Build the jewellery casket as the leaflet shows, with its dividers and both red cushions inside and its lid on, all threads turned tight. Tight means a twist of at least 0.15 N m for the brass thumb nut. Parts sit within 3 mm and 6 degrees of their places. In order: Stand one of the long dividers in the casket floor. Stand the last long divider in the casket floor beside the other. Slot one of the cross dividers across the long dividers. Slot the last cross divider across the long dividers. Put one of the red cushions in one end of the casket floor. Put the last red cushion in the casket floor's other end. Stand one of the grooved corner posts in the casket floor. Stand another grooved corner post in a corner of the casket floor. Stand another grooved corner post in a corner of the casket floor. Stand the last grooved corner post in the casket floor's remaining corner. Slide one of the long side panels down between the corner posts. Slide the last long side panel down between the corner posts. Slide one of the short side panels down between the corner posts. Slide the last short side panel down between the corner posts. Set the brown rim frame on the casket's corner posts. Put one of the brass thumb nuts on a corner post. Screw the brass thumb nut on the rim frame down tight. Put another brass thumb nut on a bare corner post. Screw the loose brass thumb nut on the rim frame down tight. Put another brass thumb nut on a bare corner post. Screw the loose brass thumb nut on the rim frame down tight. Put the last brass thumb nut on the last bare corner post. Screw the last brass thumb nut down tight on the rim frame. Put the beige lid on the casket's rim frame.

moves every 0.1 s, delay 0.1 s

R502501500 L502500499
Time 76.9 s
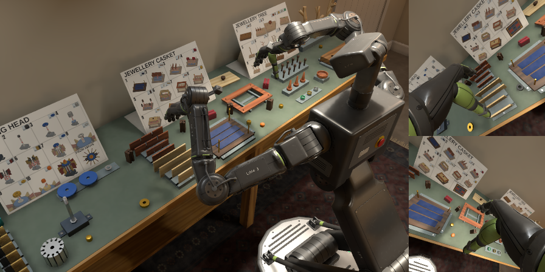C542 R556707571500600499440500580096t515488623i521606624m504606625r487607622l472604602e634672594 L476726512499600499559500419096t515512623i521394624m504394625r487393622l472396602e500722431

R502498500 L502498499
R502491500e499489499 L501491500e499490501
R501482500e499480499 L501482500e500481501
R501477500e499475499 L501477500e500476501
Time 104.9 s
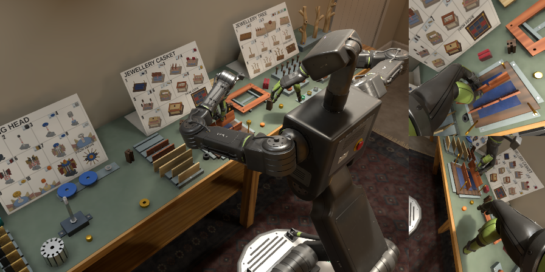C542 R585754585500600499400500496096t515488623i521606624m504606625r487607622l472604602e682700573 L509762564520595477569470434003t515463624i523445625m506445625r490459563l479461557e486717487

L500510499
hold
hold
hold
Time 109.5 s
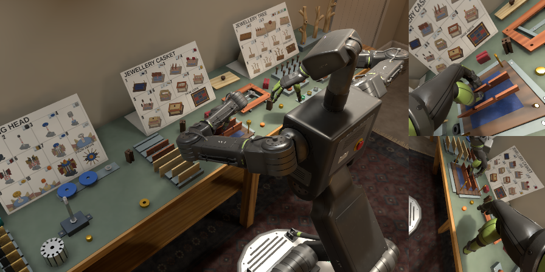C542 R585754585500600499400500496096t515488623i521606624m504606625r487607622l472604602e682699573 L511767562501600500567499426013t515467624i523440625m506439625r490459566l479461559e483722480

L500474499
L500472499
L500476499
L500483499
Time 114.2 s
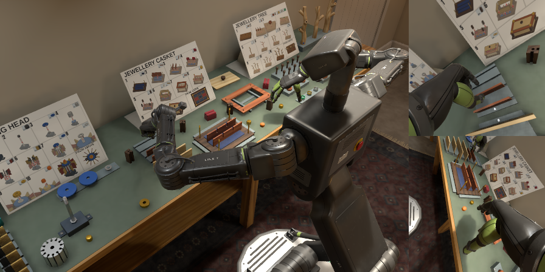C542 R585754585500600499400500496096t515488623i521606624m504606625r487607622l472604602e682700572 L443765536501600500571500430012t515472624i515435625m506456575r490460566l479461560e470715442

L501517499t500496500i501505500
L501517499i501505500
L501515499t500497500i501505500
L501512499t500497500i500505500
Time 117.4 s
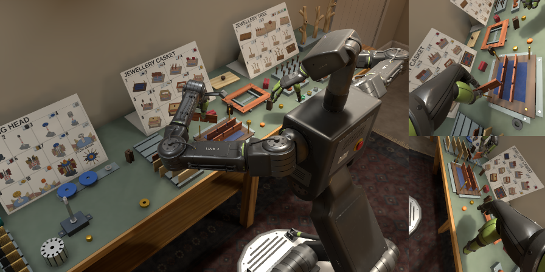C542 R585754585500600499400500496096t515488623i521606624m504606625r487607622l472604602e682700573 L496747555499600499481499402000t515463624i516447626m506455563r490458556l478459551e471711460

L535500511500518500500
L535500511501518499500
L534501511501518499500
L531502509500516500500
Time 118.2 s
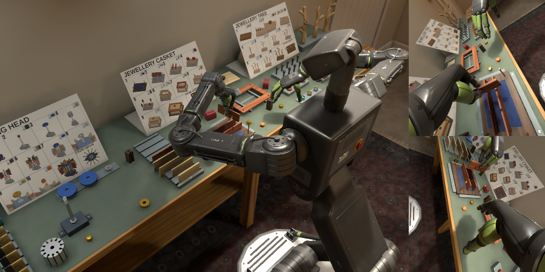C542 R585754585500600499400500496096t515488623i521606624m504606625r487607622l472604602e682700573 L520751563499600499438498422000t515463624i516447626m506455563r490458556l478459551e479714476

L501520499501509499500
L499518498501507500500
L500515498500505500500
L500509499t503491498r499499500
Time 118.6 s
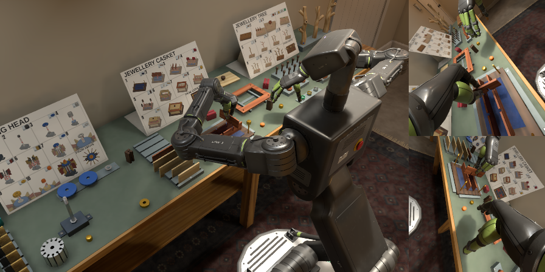C542 R585754585500600499400500496096t515488623i521606624m504606625r487607622l472604602e682700573 L520758563499600499431499428000t515463624i516447626m506455563r490458556l478459551e480719477

hold
hold
hold
hold
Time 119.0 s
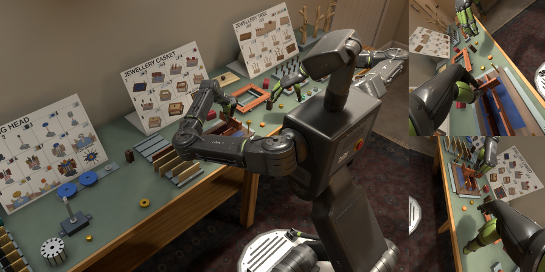C542 R585754585500600499400500496096t515488623i521606624m504606625r487607622l472604602e682700573 L520759564499600499430499428000t516463625i516447626m506455563r490457556l478458551e480719477

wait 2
L500501499501502499500
L501502499502505497500e500500500
L501504499502505496500
L500505499
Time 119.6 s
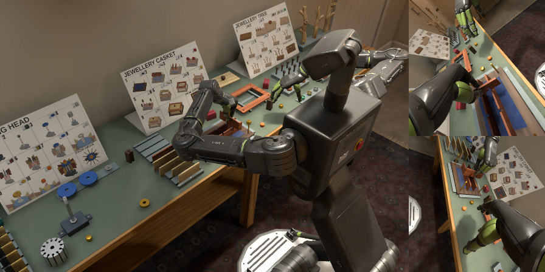C542 R585754585500600499400500496096t515488623i521606624m504606625r487607622l472604602e682700573 L520759564503600501427503432000t516463625i516447626m506455563r490457556l478458551e480720477

L500505499
L500505499t501492497
L500506499
L500507499
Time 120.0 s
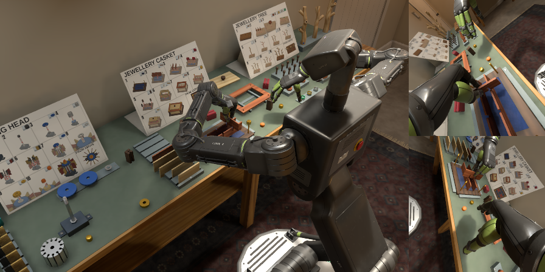C542 R585754585500600499400500496096t515488623i521606624m504606625r487607622l472604602e682700573 L520761564503600501427503432000t516463624i516447626m506455563r490457556l478458551e481721476

L500507499
L500506499
L500506499
L500506498
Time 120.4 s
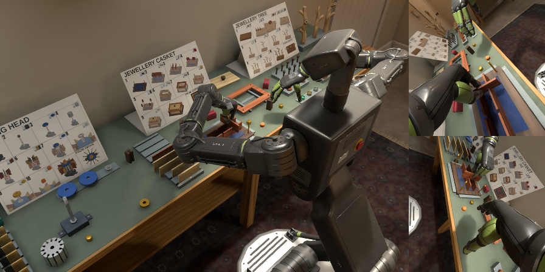C542 R585754585500600499400500496096t515488623i521606624m504606625r487607622l472604602e682700573 L520764564503600501427503432000t516463624i516447626m506455563r490457556l478458551e481722476

L500506498
L500506499
L500506499
L500506499
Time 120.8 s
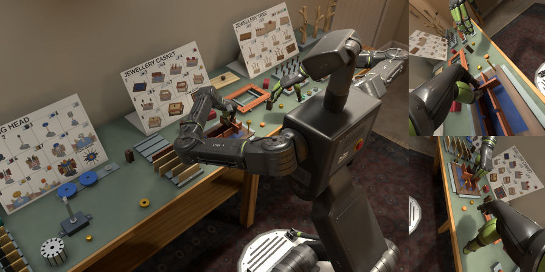C542 R585754585500600499400500496096t515488623i521606624m504606625r487607622l472604602e682700573 L520766564503600501427503432000t516463624i516447626m506455563r490457556l478458551e482724476

L500506498
L500506498
L500506499
L500506499
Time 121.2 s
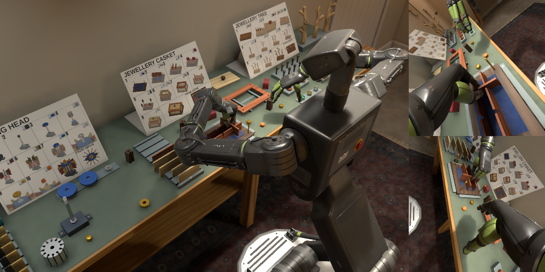C542 R585754585500600499400500496096t515488623i521606624m504606625r487607622l472604602e682700573 L520769564503600501427503432000t516463624i516447626m506455563r490457556l478458551e482725476

L500506499
L499506499
L500505498
L500503498
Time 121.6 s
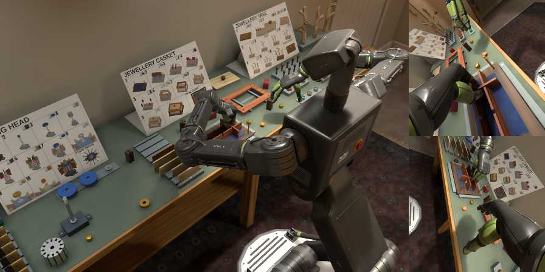C542 R585754585500600499400500496096t515488623i521606624m504606625r487607622l472604602e682700573 L520771564503600501427503432000t516463624i516447626m506455563r490457556l478458551e482726476

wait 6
Lt501496499i501505499
Lt500501500i500501500
Lt500502500i500498500
Lt500504500i499495500
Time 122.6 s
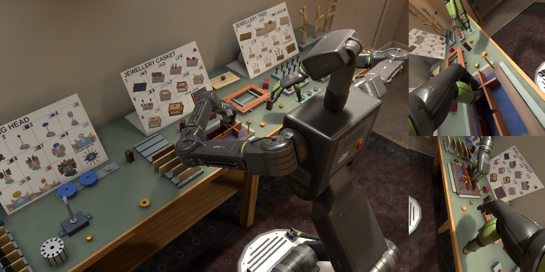C542 R585754585500600499400500496096t515488623i521606624m504606625r487607622l472604602e682700573 L520771564503600501427503432000t516464624i516446626m506455563r490457556l478458551e482726476

Lt500506500i498488501m500501503r500501502l500501501
Lt500506500i498485500m500501506r500500504l501503503
Lt500501500i499489500r500501504l501502505
Lt500498500i500496499
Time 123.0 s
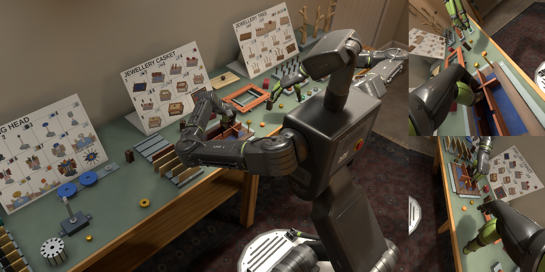C542 R585754585500600499400500496096t515488623i521606624m504606625r487607622l472604602e682700573 L520771564503600501427503432009t515470624i515437627m506456567r490458559l478461553e482726476

Li501503499m500500502r501503504
Li500504499m500500502r500502504l500500502
Lm500500502r500501505
Lm500500502r500500502l500500502
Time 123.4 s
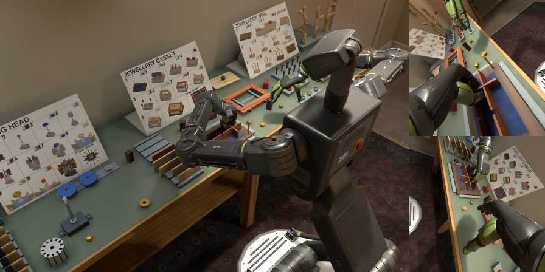C542 R585754585500600499400500496096t515488623i521606624m504606625r487607622l472604602e682700573 L520771564503600501427503432005t515467624i516438626m506456570r490460564l478461557e482726476

Lm500500502r500500502
Lm500500502l501500502
Lm500500502
L500495499t500507500i500493500
L500486499
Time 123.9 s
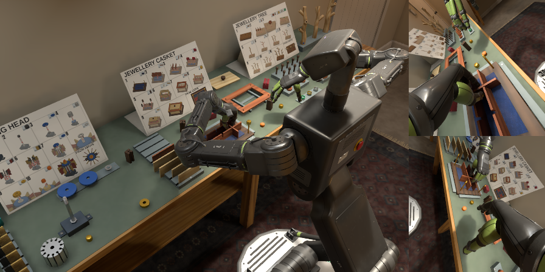C542 R585754585500600499400500496096t515488623i521606624m504606625r487607622l472604602e682700573 L520771564503600501427503432005t515468624i515439626m506456573r490460566l479461559e482726476

L500476499500496500500m500501501
L500470499500490500500
L497467498500485500500e490479495
L493467495499483500500e489478492
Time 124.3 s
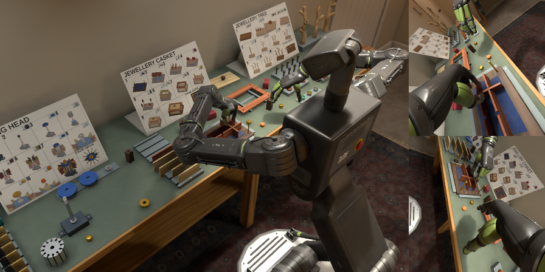C542 R585754585500600499400500496096t515488623i521606624m504606625r487607622l472604602e682700573 L520760564503600501434503425015t515474624i515432626m506457575r490460566l479461559e479720474

L484475490499482500500e488482486
L473489486500482500500e487489477
L466498483500482500500
L464501481499482500500
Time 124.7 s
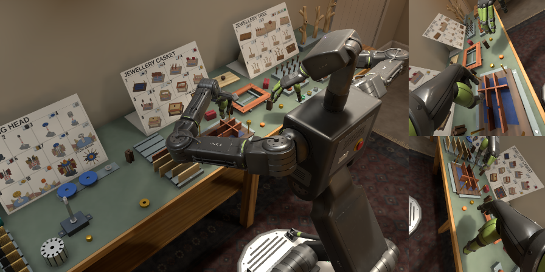C542 R585754585500600499400500496096t515488623i521606624m504606625r487607622l472604602e682700573 L511752560502600502456502410015t515474624i515432626m506457575r490460566l479461559e474715465

L465501481499482500500
L466501482500483500500
L465501483500483501500
L465501482499482501500
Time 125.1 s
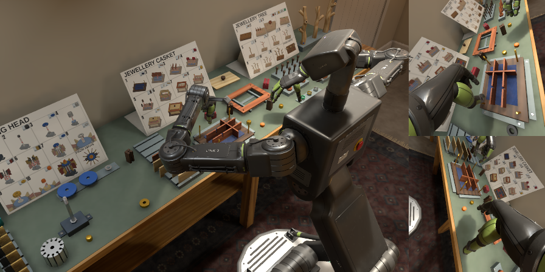C542 R585754585500600499400500496096t515488623i521606624m504606625r487607622l472604602e682700572 L496752552502600502482502402015t515474624i515432626m506457575r490460566l479461559e471714453

L465501482499482500500
L465501482500482500500
L464501482500482500500e497493479
L465501482499482500500
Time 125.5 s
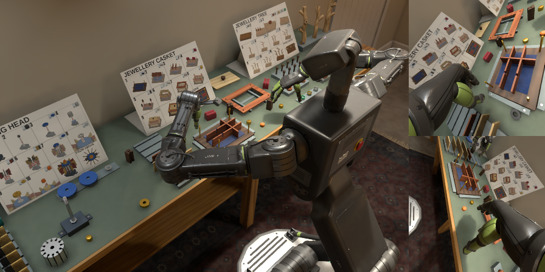C542 R585754585500600499400500496096t515488623i521606624m504606625r487607622l472604602e682700572 L481752544501600502509502400015t515474624i515432626m506457575r490460566l479461559e469712443

L465500482499482501500
L465501482499482501500
L465501482500482501500
L465501482500482500500
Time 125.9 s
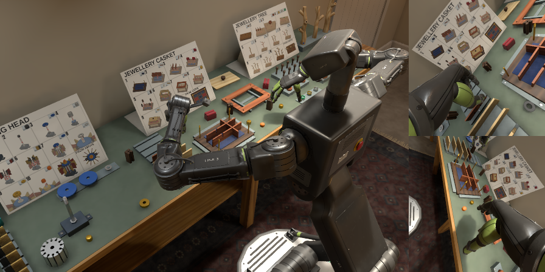C542 R585754585500600499400500496096t515488623i521606624m504606625r487607622l472604602e682700573 L465752537501600501536501407015t515474624i515432626m506457575r490460566l479461559e469711436

L466503482499482500500
L468508484499482500500
L477516488499484501500
L490524493500486501500
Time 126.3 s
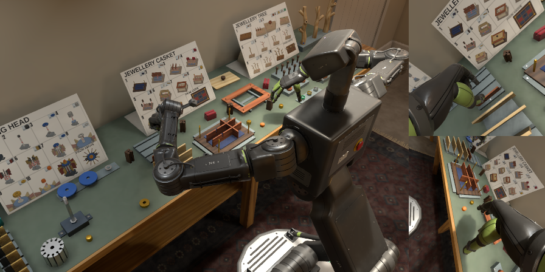C542 R585754585500600499400500496096t515488623i521606624m504606625r487607622l472604602e682700573 L451754530501600500559500420015t515474624i515432626m506457575r490460566l479461559e470712433

L498525498500488501500e501506504
L501520500500492500500
L501512500
L501507499500499500500
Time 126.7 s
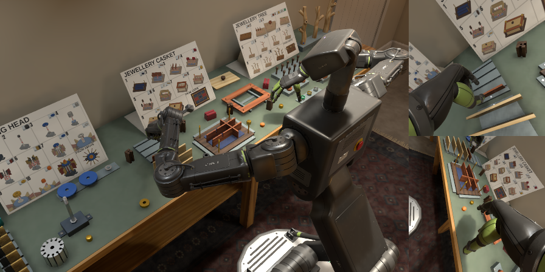C542 R585754585500600499400500496096t515488623i521606624m504606625r487607622l472604602e682699573 L450763529500600500571500429015t515474624i515432626m506457575r490460566l479461559e470715434

hold
hold
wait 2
L501505499t500495500i500505500
L501510498
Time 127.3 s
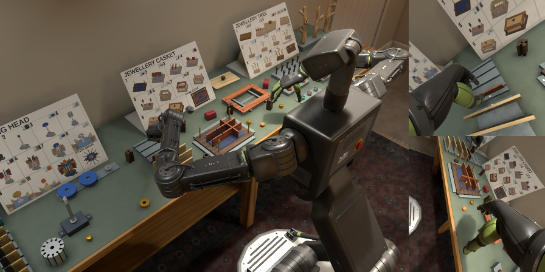C542 R585754585500600499400500496096t515488623i521606624m504606625r487607622l472604602e682699573 L450764529500600500571500430015t515474624i515432626m506457575r490460566l479461559e470715434

L501515497499499500500t500495500i500506500
L501517498t499496500i500506500
L501517499t499496500i500506500
L500515499t500496500i501506500
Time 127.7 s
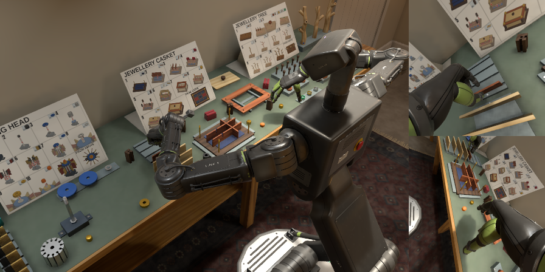C542 R585754585500600499400500496096t515488623i521606624m504606625r487607622l472604602e682699573 L450770528500600499572499430005t515468624i516439626m506457574r490460566l479461559e471718435

L500512498t500496500i501506500
L501508499t500495500i501506500
L501505499t500495500i500506499
Lt500497500i500503499
